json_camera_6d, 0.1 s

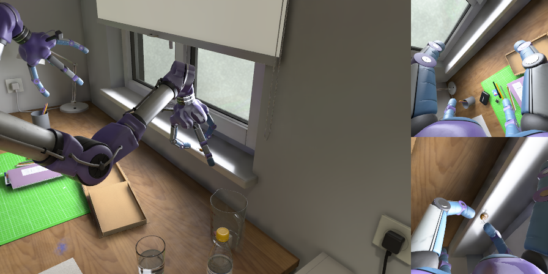R -36 26 1120, 15 80 58, 91 -35 24, 35, tips 0 -27 163, 146 0 157, 0 27 163, -146 0 157. L -534 -250 1178, 37 44 82, 70 44 -56, 195, tips 0 110 179, 110 0 179, 0 -110 179, -110 0 179. Camera 523, 4 -91 -42
{"right": {"position": [-0.036, 0.026, 1.120], "rotation": [-0.395, -0.485, 0.780, 0.906, -0.346, 0.244], "gripper": 0.035, "thumb": [0.000, -0.027, 0.163], "index": [0.146, 0.000, 0.157], "middle": [0.000, 0.027, 0.163], "ring": [-0.146, 0.000, 0.157]}, "left": {"position": [-0.534, -0.250, 1.178], "rotation": [0.610, -0.779, 0.147, 0.702, 0.444, -0.557], "gripper": 0.195, "thumb": [0.000, 0.110, 0.179], "index": [0.110, 0.000, 0.179], "middle": [0.000, -0.110, 0.179], "ring": [-0.110, 0.000, 0.179]}}

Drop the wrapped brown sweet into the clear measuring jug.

{"right": {"position": [-0.038, 0.028, 1.121], "rotation": [-0.474, -0.441, 0.762, 0.872, -0.355, 0.336], "gripper": 0.034, "thumb": [0.000, -0.027, 0.162], "index": [0.146, 0.000, 0.158], "middle": [0.000, 0.027, 0.163], "ring": [-0.146, 0.000, 0.157]}, "left": {"position": [-0.534, -0.250, 1.178], "rotation": [0.610, -0.779, 0.147, 0.702, 0.444, -0.558], "gripper": 0.195, "thumb": [0.000, 0.110, 0.179], "index": [0.110, 0.000, 0.179], "middle": [0.000, -0.110, 0.179], "ring": [-0.110, 0.000, 0.179]}}
